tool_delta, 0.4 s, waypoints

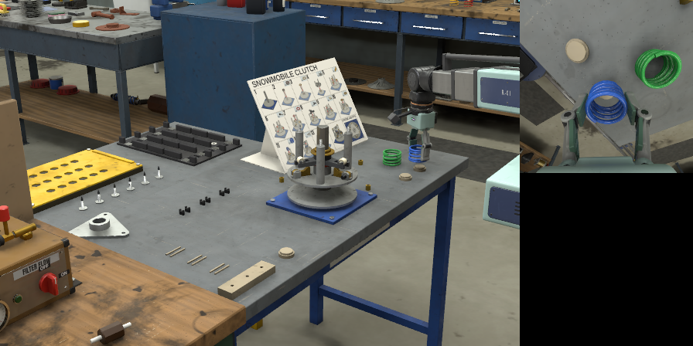R 460 740 2037, 0 100 0, -36 0 93, 57. Base. Camera 795, -1 36 93, 100 2 0

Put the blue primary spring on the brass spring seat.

R617470383500500500487 B500500500
